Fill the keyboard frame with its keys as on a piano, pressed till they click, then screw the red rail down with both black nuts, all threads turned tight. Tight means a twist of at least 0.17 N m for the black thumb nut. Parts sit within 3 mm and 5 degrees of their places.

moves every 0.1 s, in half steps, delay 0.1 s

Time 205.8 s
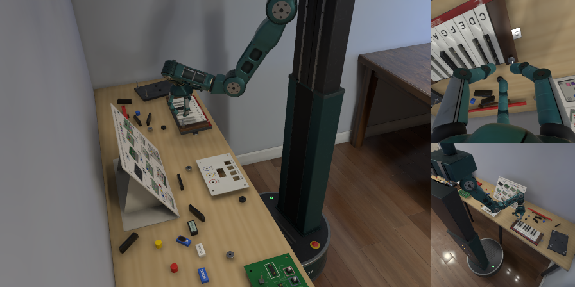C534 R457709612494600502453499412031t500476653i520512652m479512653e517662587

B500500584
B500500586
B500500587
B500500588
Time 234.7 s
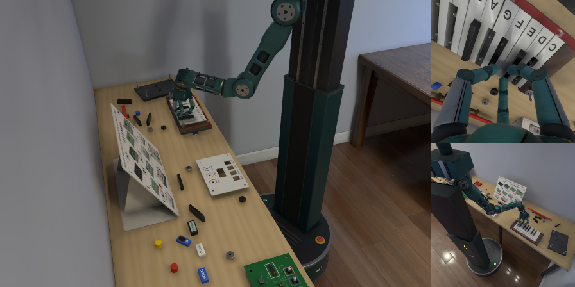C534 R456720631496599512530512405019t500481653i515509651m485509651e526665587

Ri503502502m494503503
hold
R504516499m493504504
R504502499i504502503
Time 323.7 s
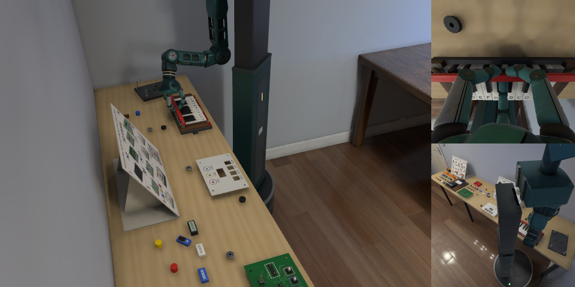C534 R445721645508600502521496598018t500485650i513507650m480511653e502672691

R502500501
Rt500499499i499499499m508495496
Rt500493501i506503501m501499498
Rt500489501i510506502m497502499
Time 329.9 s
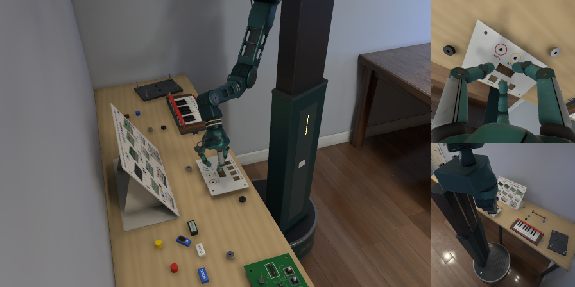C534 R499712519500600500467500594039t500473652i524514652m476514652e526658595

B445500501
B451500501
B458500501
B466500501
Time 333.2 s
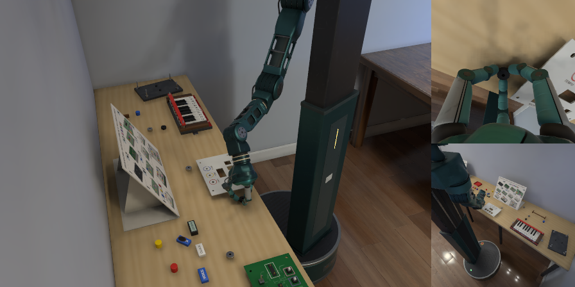C534 R520730495500600500467500595022t500481653i517510653m482510652e548656566

Rt500513493i484491491m516491491
Rt500512494
hold
Rt500511495i484491492m516491492
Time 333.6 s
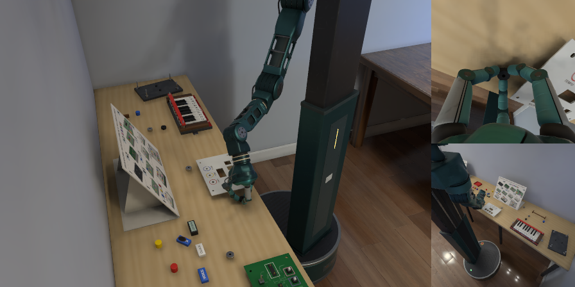C534 R520730495500600500467500595019t500484651i516509652m484509651e548656566

Ri484491491m516491491
R500498500
R500484500
R499468502
R496446507500494500500
R491432518500484500500
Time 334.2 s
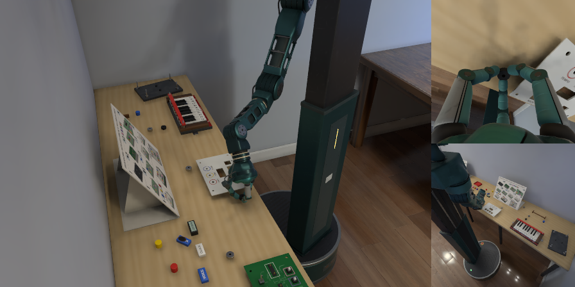C534 R519727495500600500467500594019t500484651i516509652m484509651e548656566

R476440541500460500500
R463458567500434500500
R455472579500422500500
R453480580501420498500
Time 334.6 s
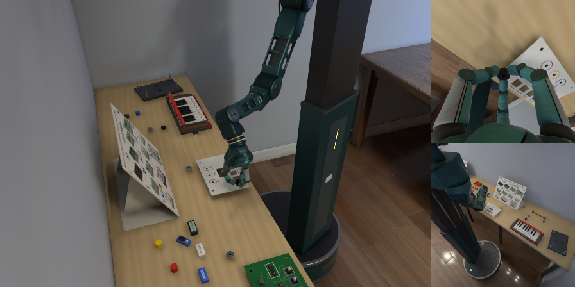C534 R515715503499600500442500582019t500484651i516509652m484509651e545657570

R455486579500422500500
R458488578496430507500
R464492571485450523500
R471494567473470538500
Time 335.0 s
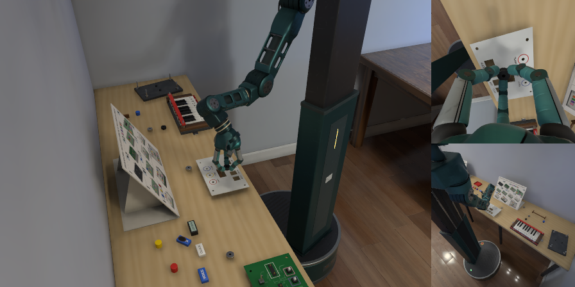C534 R505711520497600496408499539019t500484651i516509652m484509651e539656574

R473494567474470551500
R473494569480460559500
R472496565492452560500
R472498557503448559500
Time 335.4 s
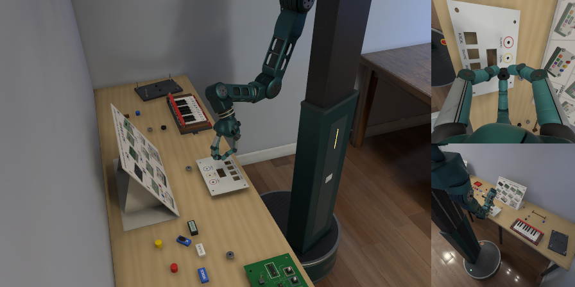C534 R498709534468591474406471517019t500484651i516509652m484509651e551667591

R472498550514444556500
R475498547524442550500
R477498546532442542500
R478498544537440537500
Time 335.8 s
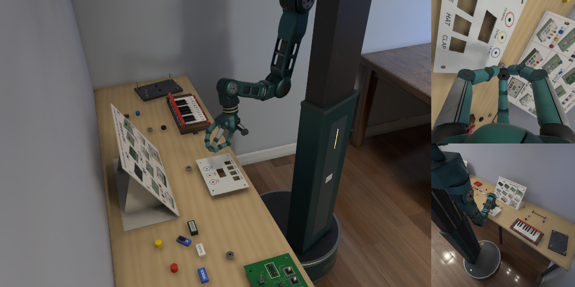C534 R492708545447576462426437478019t500484651i516509652m484509651e561671599

R476496541544440529500
R474496541548442522500
R472496542553444512500
R471496546557444503500
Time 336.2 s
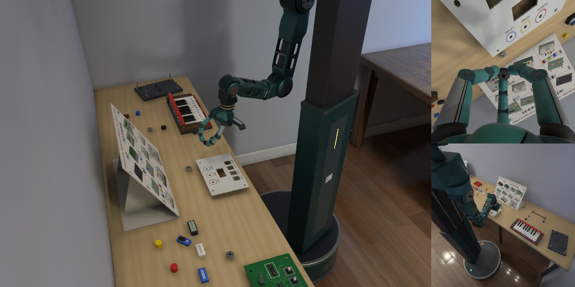C534 R487708554448576461460438432019t500484651i516509652m484509651e562671600

R468496549560446494500
R465496553559450483500
R458496561554454469500
R454496568549458459500t500510495i484492491m516492491
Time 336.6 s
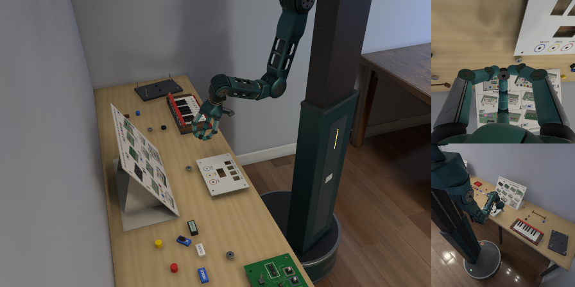C534 R481707565464590478493474404019t500484651i516509652m484509651e554669595

R450496577538456459500i483492491m516492491
R451498582525450461500i483492491m516492491
R452500582513438475500t500511495i483492491m517492491
R455500581505428491500i483492491m517492491
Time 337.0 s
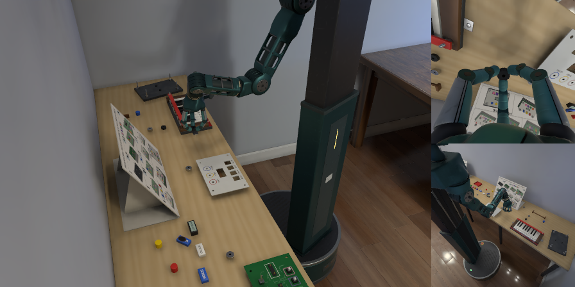C534 R471707582496600498523499403019t500484651i516509652m484509651e537662592

R460502578500422500500i483492490m517492491
R460504576499422504500i483492490m517492491
R463508567499430504500i483492491m517492491
R468512556499442504500i483492491m517492491
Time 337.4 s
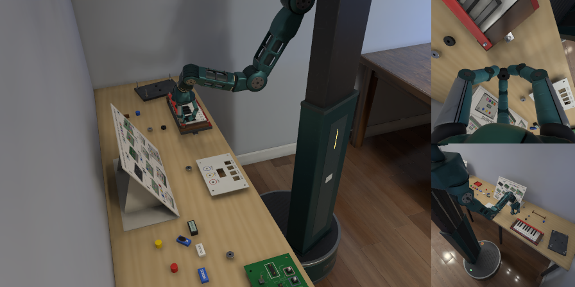C534 R462707599501600500570499429018t500484651i515509651m484509651e537663601

R477518539499458504500i483492491m517492491
R486522527499472502500i483492491m517492491
R494518513499484502500i483492491m517492491
R498508506i483492491m517492491
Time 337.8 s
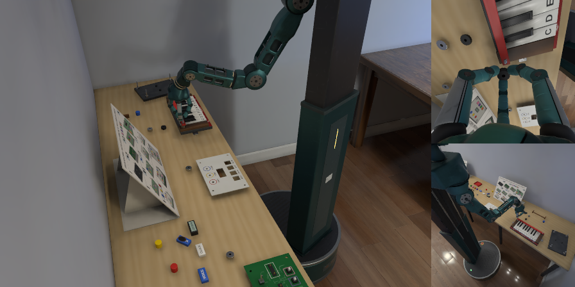C534 R457711609501600500590499456018t500484651i515509651m484509651e537664606

R500502500i483492491m517492491
Ri483492491m517492491
Ri483492491m517492491
Ri483492491m517492491
Ri483492491m517492491
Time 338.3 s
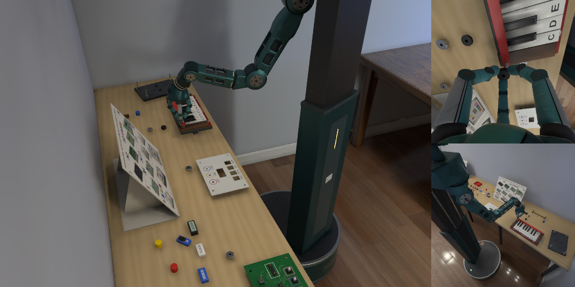C534 R456712609500600500591500458018t500484651i515509651m484509651e538664607

R503500503502500501500i483492491m517492491
R506502508i483492491m517492491
R508504508i483492491m517492491
R506504508i483492491m517492491
Ri483492491m517492491
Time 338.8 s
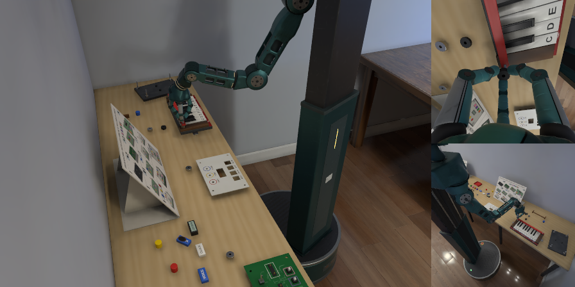C534 R457713610499600500591501458018t500484651i515509651m484509651e539665607

Ri483493491m517492491
R500500500i483493491m517492491
Ri483493491m517492491
Ri483493491m517492491
Ri483493491m517492491
Ri483493491m517492491
R502502501i483493491m517492491
R502502501501500502500i483493491m517492491
R499504502i483493491m517492491
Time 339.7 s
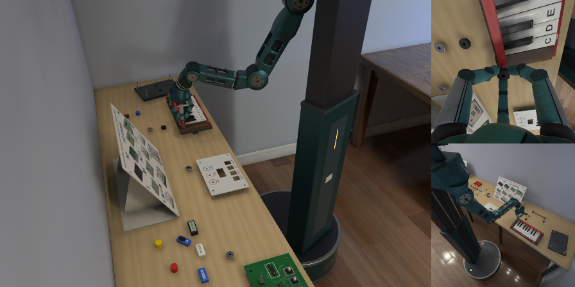C534 R458713611499600500591501458018t500484651i515509651m484509651e539665607

R500504500i483493491m517492491
R502508501i483493491m517492491
R500512500i483493491m517492491
R500514500i483493491m517492491
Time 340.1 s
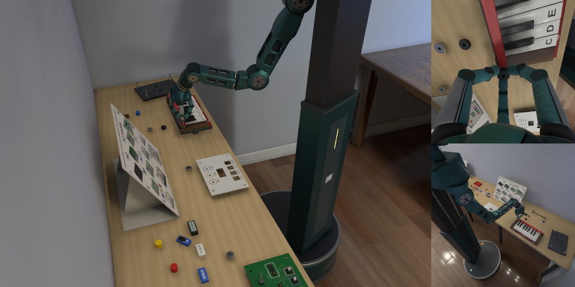C534 R458714611498600501591502458018t500484651i515509651m484509651e540665607

R500512500i483493491m517492491
Ri483493491m517492491
Ri483493491m517492491
Ri483493491m517492491
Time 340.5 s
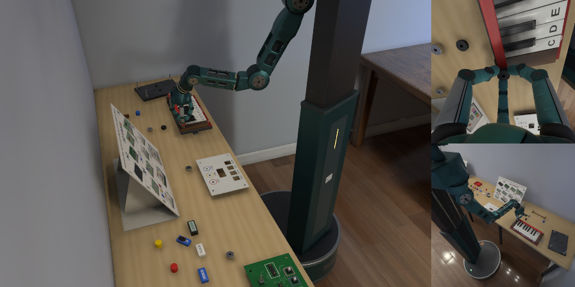C534 R458717611498600501591502458018t500484652i515509651m484509651e540665607

Ri483493491m517492491
Ri483493491m517492491
R500500500498504499500t500510495i483493491m517492491
R500500500499512498500i483493491m517492491
R500500500499534498500i483493491m517492491
R500502500501558498500t500511495i482493491m517492491
